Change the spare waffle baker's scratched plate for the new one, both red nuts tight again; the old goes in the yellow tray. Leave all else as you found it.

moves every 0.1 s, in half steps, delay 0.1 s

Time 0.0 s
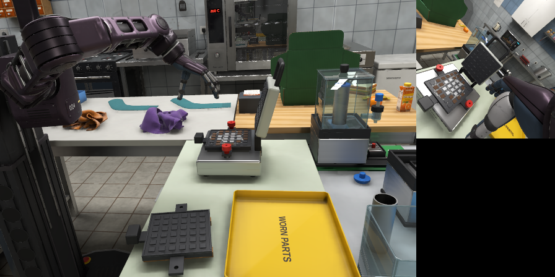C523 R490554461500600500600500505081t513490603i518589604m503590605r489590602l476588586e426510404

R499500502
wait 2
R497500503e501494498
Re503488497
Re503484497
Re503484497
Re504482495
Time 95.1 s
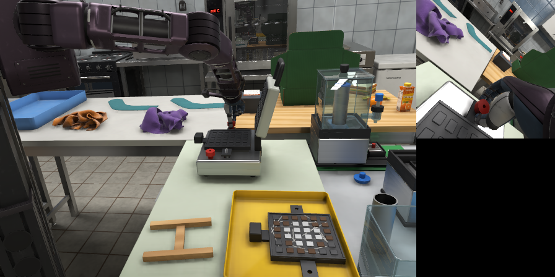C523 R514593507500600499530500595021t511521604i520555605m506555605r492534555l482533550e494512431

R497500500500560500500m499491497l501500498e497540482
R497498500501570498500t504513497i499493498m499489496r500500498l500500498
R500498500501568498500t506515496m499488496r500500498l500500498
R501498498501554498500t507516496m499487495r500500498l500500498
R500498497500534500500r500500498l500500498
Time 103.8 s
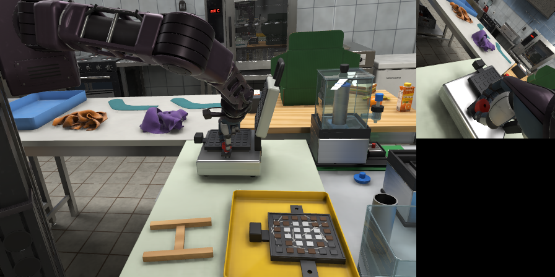C523 R507592458500600500496500600020t513523604i520555605m505556605r492536547l481535543e489511385

R497500500500544500500e509456511
R499500502502526501500
hold
R497500500500502500500
hold
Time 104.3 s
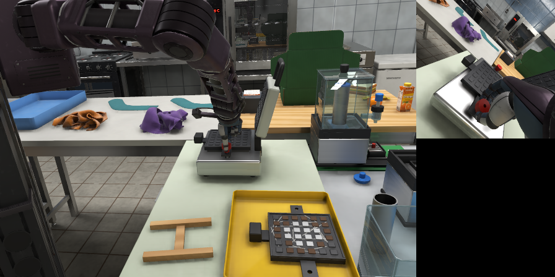C523 R507592458500600501512500599020t512523604i520555605m505556605r492536547l481535543e490506387

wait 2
Rt501512497i499494498m500493498
R499500502500498500500t500504499i499498499m500498499
R499498502t500499500i500501500m500501500e495512490
R495496503498496499500t500497500i500503500m500503500e495512490
R476496516498488499500t500495500i500505500m500505500e498514499
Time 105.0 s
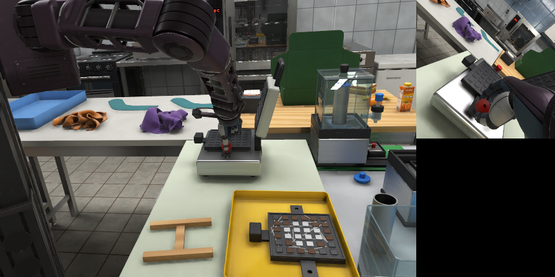C523 R507592458500600500511500599023t512521604i520556605m505557605r492536547l481535543e489507386

R458498524497480500500t500494500i500507500m500506500r500500501l500499503e500514503
R463498497500476500500t500496500i500505500m500504500r500498505e492512485
R489498461500476500500r500499504l501498505e480514462
R542500457500476500500r500497504l500500503
R580500487500474500500r500498503l500500502
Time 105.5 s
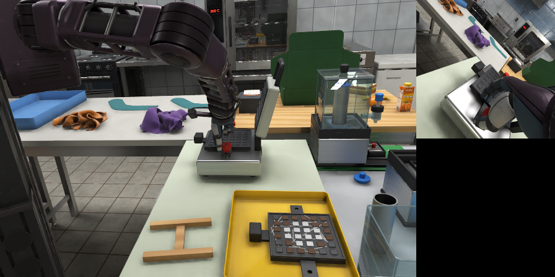C523 R504592455500600499492501600036t512516604i520563605m506566606r492534552l482533547e487511382

R568498535500474500500r500499503l500500501
R524500558500476500500i498496500m499493499r500501503l501499502
R456500542i498495500m500498500l501499502
R416500502i499499500e494482479
R432496460501500498500t501501500e482480450
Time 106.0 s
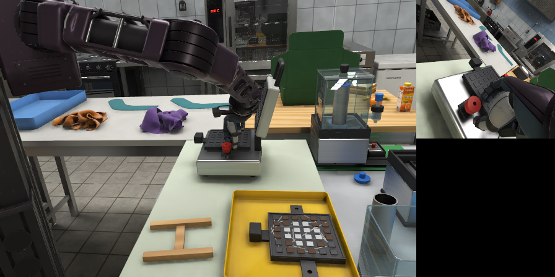C523 R506592461500600499477501597039t505511604i520562605m506562605r492534555l482533550e489514388

R472496444t508506501
R541498464
R582502502t501501500
R568502543m499498500
R524504558m498493499
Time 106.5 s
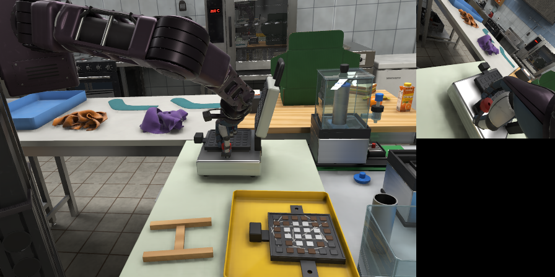C523 R512592457500600500477500597036t513516604i520566605m506564606r492534556l482533550e489515387

R456502536m499498500e510484516
R415498501i500499500e495474478
R430494458m500501500
R472496444
R541498464t503504500
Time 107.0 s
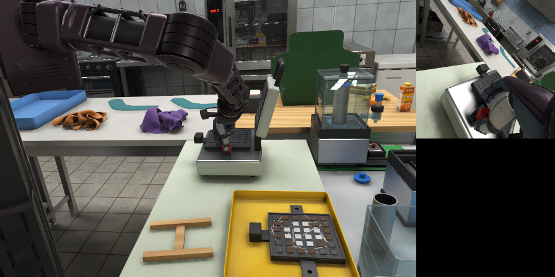C523 R502592457500600500477500597036t512514604i520563605m505562605r492534556l482533550e487512383

R582502502
R567502545t500501500m499497499
R524502558m499493499e522500554
R455502537m500498500e510482516
R416496499e495474478
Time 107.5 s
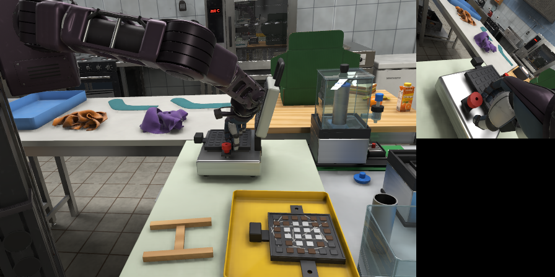C523 R512592462499600500477500597034t513516604i520563605m505563605r492534556l482533550e490514391

R429496460e479488445
R472496444t509505501e478498449
R540498466t504504500
R582502502t501501500
R568502543
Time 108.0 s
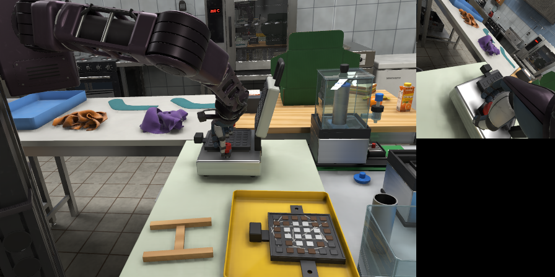C523 R508592455499600500476500597038t513516605i521565606m506568606r492534556l482533550e488514385

R524504558m499493499
R455502537m500498500e508486515
R415496501
R430494458m500501500
R472496444
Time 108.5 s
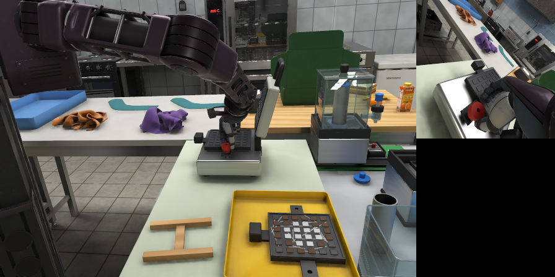C523 R503592459500600500477500597037t510513605i520563605m505562606r492534556l482533550e489512386

R541498464
R580502502
R568502543
R524502558m499493499e522500554
R457502537i499496500e510484516
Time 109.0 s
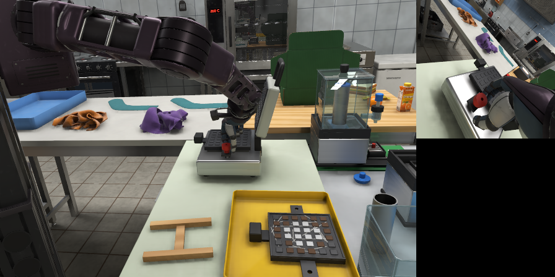C523 R512593460499600500477500597035t513516605i520563605m505563606r492534556l482533550e490515390

R415496501i500499500m500499500
R429496460
R470498443
R541498464t503504500
R582500502t501501500
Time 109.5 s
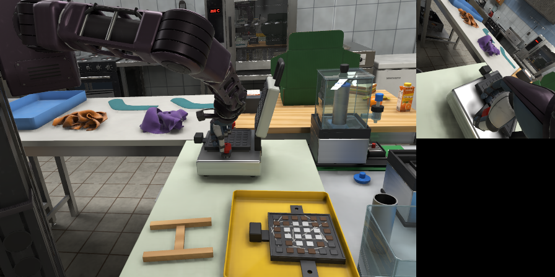C523 R503592454500600500477500597034t513515605i520562605m505562606r492534556l482533550e487512383

R568500543m499498499
R524504558m498493498e521502552
R456502536
R415498501m500499500
R429496460m500500501
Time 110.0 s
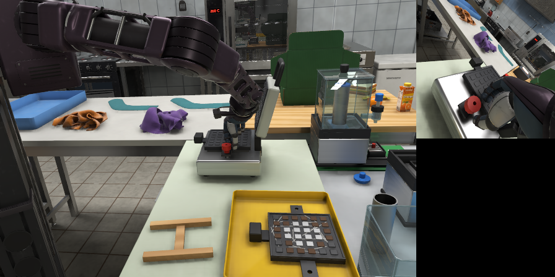C523 R508593462500600500477500597036t509514604i520563605m505562605r492534556l482533550e490512389

R472496444
R543498466t503504500
R582500502t500501500e511520530
R568502543e523514556
R533502560m499493498
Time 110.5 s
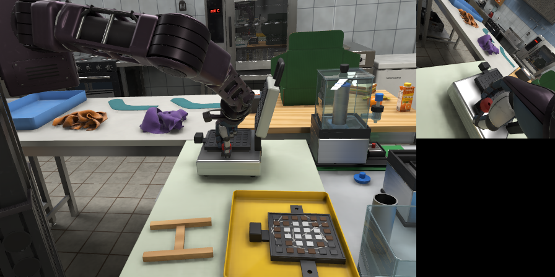C523 R510592456500600500477500597038t513516605i521567606m505565606r492534556l482533550e489514388

R499502547m500499499
hold
hold
hold
hold
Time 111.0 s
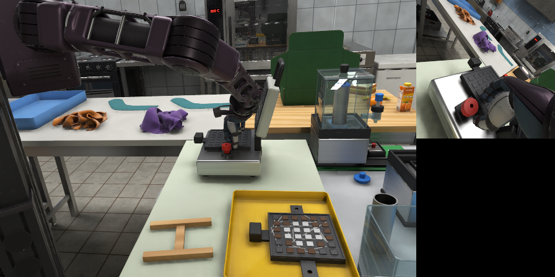C523 R512592463500600500477500597034t513516605i520562605m505563605r492534556l482533550e491514393

R457500492
R419500478
R427498456
R470498443t509505500e479490451
R540496466
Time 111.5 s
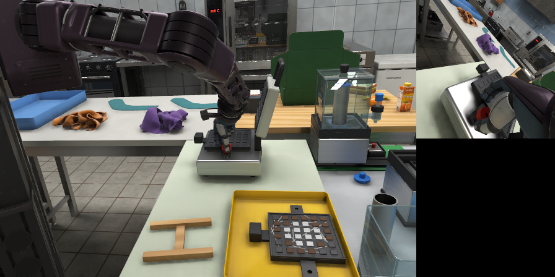C523 R502593456500600500477500597035t512515605i520562605m505563605r492534556l482533550e488511384

R581500504t501501500
R568502543
R524502558m499493499
R456500536m500498500e508486515
R415496501
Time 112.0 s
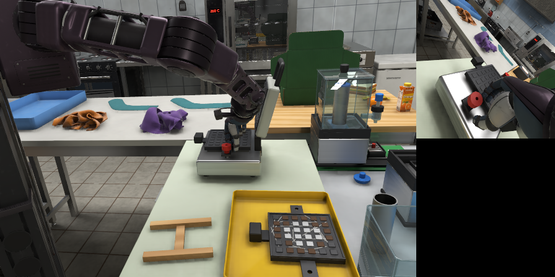C523 R510593462499600500477500597034t513516605i520563605m505562605r492534556l482533550e491513391

R429496460
R472498444t507506500
R543500466
R582502502t501501500
R568500543e523514556
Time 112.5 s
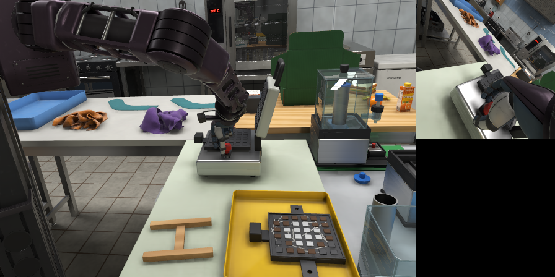C523 R506592454500600500477500597037t513516604i520562605m507568606r492534556l482533550e488513386

R524502558m498493499
R457500537m500498500
R416498499m500500499
R429496460m500501500
R472498444
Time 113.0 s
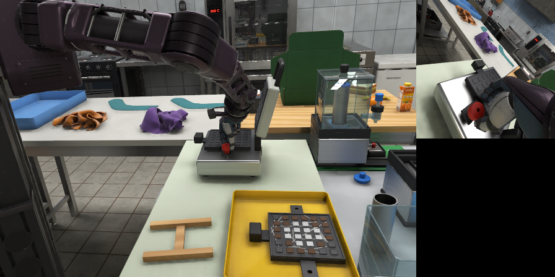C523 R504593460500600500477500597039t508511604i520562605m505562605r492534556l482533550e489511387

R541498464t503504500e493508486
R582502502t500501500
R568500543
R524502558m499493499
R455500537
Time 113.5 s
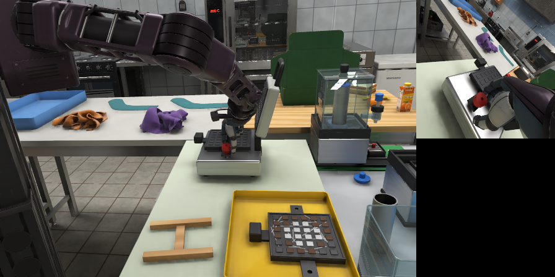C523 R512593459499600500477500597035t513516605i520564606m505564605r492534556l482533550e490514391

R415498501m500499500e497472482
R430496461e484478452
R472496444t508506500e481490452
R541498464e490514481
R581500501t501501500e509522526
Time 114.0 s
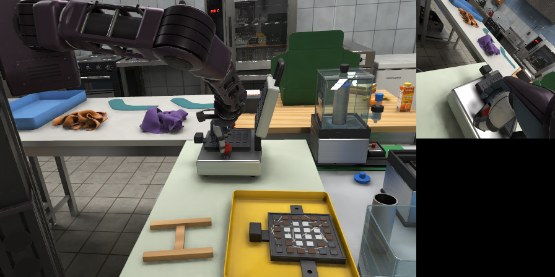C523 R503593455500600500477500597034t512516604i520562605m505562605r492534556l482533550e488511384

R568502543e520520554
R524502558m499493498
R457502537m500498500
R416498499
R430496458m500501500
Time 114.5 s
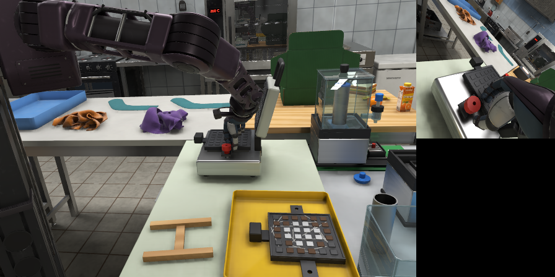C523 R508593462500600500477500597036t509514604i520563605m505562605r492534556l482533550e490511390

R472496444t508505500
R543498466t504504500
R582502502t501501500e511520530
R568502543m499497500
R533502557500498497500m498492499
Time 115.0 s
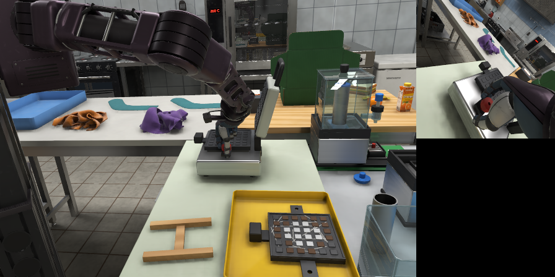C523 R509593456499600500476500597038t513516605i523567606m506567606r492534556l482533550e490513389

R485504529498482499500
R461500487498464499500m500499500
R464498472500452500500
R480498483500452500500m500501500
R496500499500466500500
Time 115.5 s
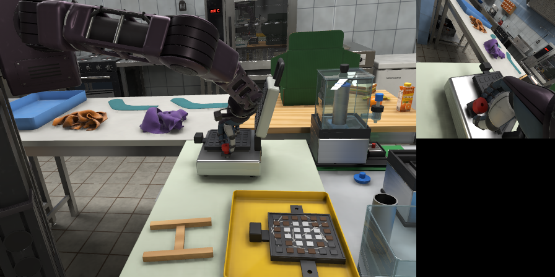C523 R507593458500600500455500589034t513516605i520562605m505562605r492534556l482533550e490515392

R499500504500482500500
hold
hold
hold
hold
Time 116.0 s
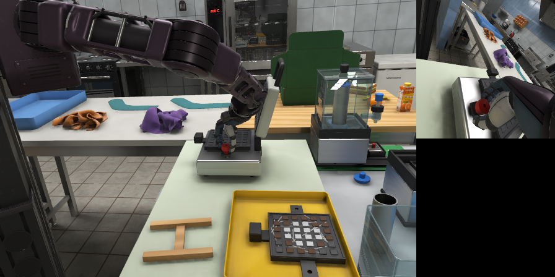C523 R507593458500600500445500583034t513516605i520562605m505563605r492534556l482533550e491516393

hold
hold
hold
R470496504500510500500
R451496502500518500500e494476471
R463494482500524500500e488478458
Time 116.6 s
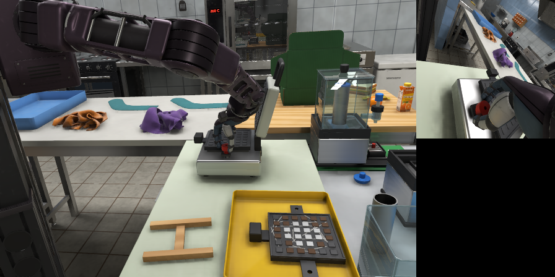C523 R503593458500600500450500586034t513516605i520562605m505563605r492534556l482533550e490514391

R503496463500526500500
R552498479500526500500
R579500512500526500500
R560500549498526499500m499497500
R524502561500528497500m498491499e517492541
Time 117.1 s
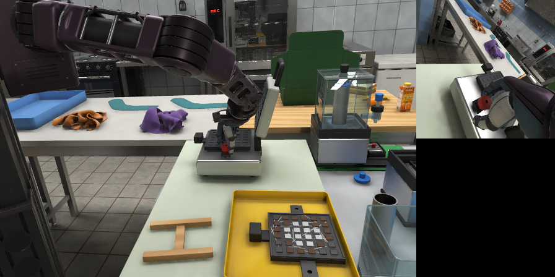C523 R512593459500600499471500596036t513516605i521564606m505564605r492534556l482533550e490514390

R459502536500518500500m499497500
R416498499m500499500
R429496460
R469498444
R538496464t508505500
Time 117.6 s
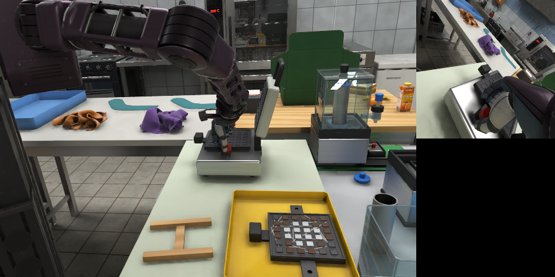C523 R502593456500600500476500597035t511514605i520562605m505562605r492534556l482533550e489510385

R580500502t502502500m500501500
R568502543t500501500e520514554
R530502560t499500500m498493499
R462502538
R416498499m500499500
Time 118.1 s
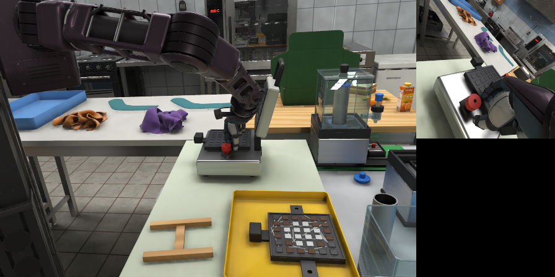C523 R509593462500600499476501597035t509514604i520563605m506562605r492534556l482533550e491512392

R430496458
R469498441t509504501
R538498464t507505500e493510486
R580500502t502501500
R569500546
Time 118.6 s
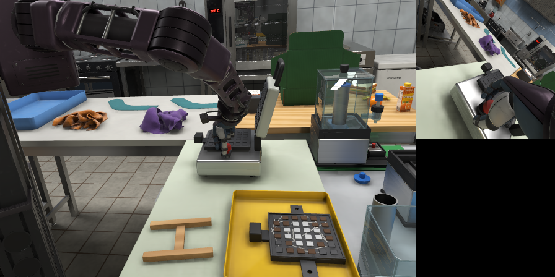C523 R509593456499600500475500597038t513516605i522567606m507567606r492534556l482533550e489512387

R534502558498500499500t499499500m497492499
R487504528500482500500m499497499
R461500487501464498500
R464498472501452498500m500501500e497506492
R480498483500452500500
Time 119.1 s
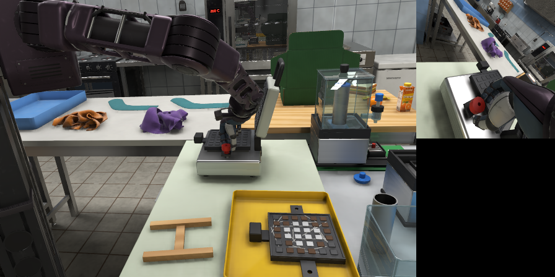C523 R507593458500600500458500591034t513516605i520562605m505562605r492534556l482533550e490514391

R496500499500466500500
R499500504499482502500
hold
R497498500
hold
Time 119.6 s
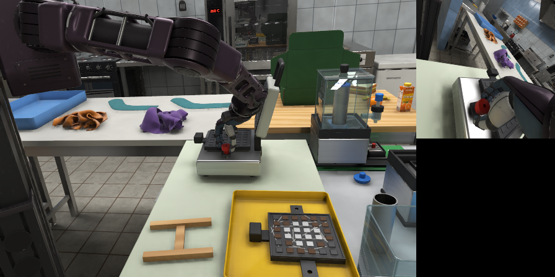C523 R507593458499600500444500583034t513516605i520562605m505563605r492534556l482533550e491515394

hold
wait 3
Rt500505500i500495500m500495500
R496498502500500497500
R496498502500502497500t500505500i500495500m500495500
Rt500505500i500495500m500495500
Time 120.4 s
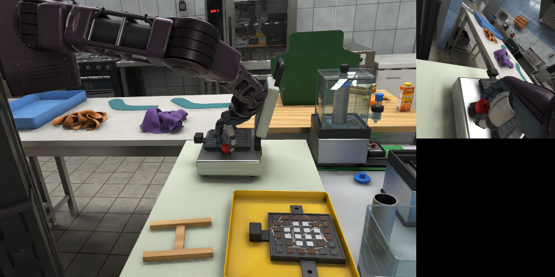C523 R507593458500600500445501583026t513520605i520558605m505558605r492534556l482533550e491515394

R497500500500502500500t500500499i500495500m500495500
R499500502500504500500i500494500m500495500
R499500502500516500500t500506499i500498499m500498499
R498498499500532500500t501514497i499496498m500496498r500500498l500500498
R498498499500552500500t502521495i499494498m500494497
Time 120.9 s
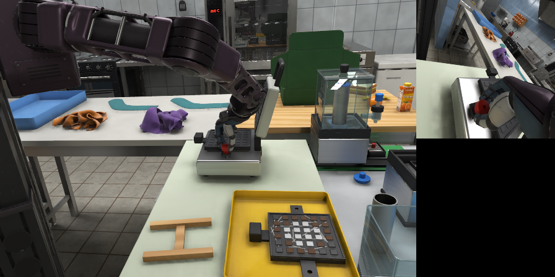C523 R507593458500600499453501588022t512521604i520555605m505556606r492534555l482533549e491514392

R499498502501566498500t502516496r500500497e492474469
R499498502501574498500t503511497i499494498l501500498
R500500503501574498500t505513496i498493497m499491496r500500498
R502500504500560500500t508515496i498493498m499489496r500500498l501500498e513440522
R503498503502540501500t509516495m498488495r500500498l500500498e513450527
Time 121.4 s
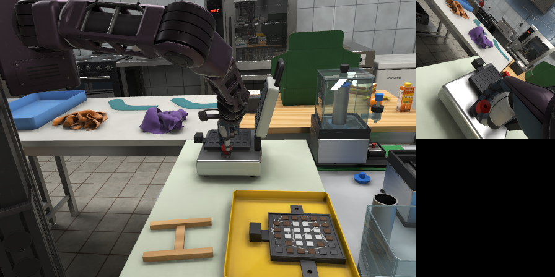C523 R506593458501600499505500600019t508523604i521553604m506557605r492534552l483533546e491504389

R500498500500526503500r500500498
R503498500500520500500t510517495r500500498l500500498
Re494516479
Rt512517495r499501498l500501499e492524469
hold
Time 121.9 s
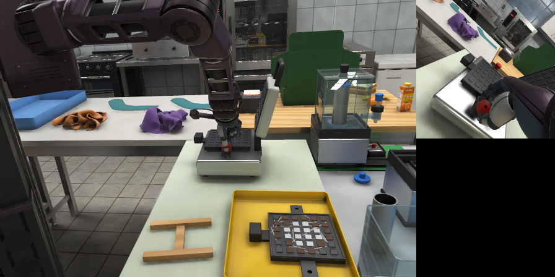C523 R507593458500600500518500598019t508524604i521553605m504557605r492534549l482533544e491502390

hold
Rt511515496m500490496r500501499l500501499
Rt505507499i499497499m500495499
Rt500499500i500501500m500501500r500499500l500499500
R502496501t500498500i500503500m500503500r500499501l500499501e500502494
R502482501t500496500i500505500m500504500e495498485
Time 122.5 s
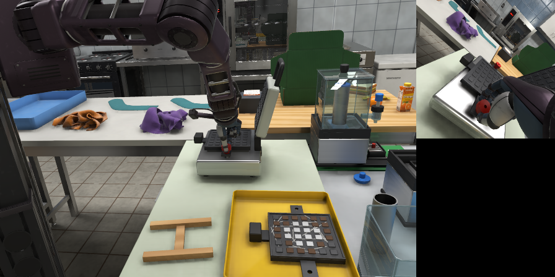C523 R507593458500600500519500598022t508522604i522555605m504558606r492534548l482533544e491502390

R499464502t502487500i501515500m500512500r500500502l500500502e489494472
R486438504t503477500i501527499m500520500r500499502l500500503e481494452
R469420505t503481501i498520500m501516500r500500505e474498444
R455410506t502489500e470500440
R448410508i498501500r500500503l500500501e473498448
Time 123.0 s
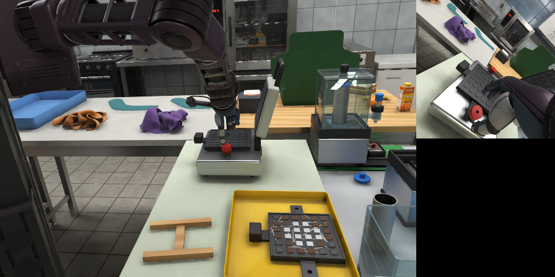C523 R504581458500600500519500598065t511501605i521579605m505577606r492534552l482533547e486501380

R454424508t501500500r500500502l500500501
R464442508i500499500r500500502l500500501
R479468506l501500501
Rl501500501
Rl500500501
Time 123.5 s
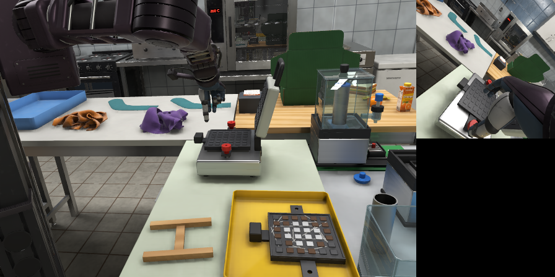C523 R496567460500600500519500598066t512500605i520579605m505578606r492534555l482533548e484500375

Rl500500501
Rl500500501
hold
hold
hold
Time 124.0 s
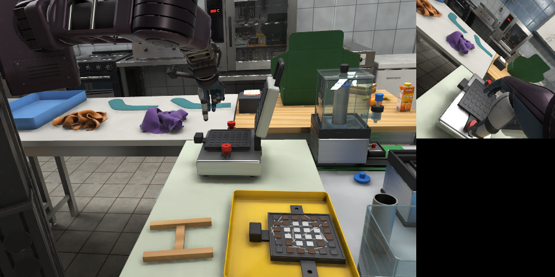C523 R496567460500600500519500598066t512500605i520579605m505578606r492534556l482533549e484500375

R497500500
hold
hold
hold
hold
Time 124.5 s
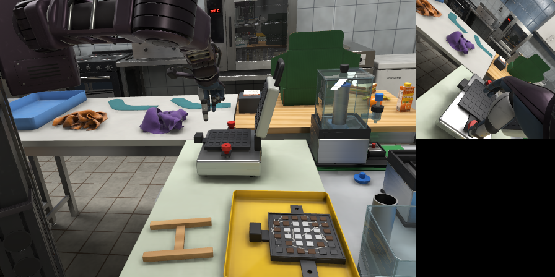C523 R496567459500600500519500598066t512500605i520579605m505578606r492534556l482533549e484500375

done
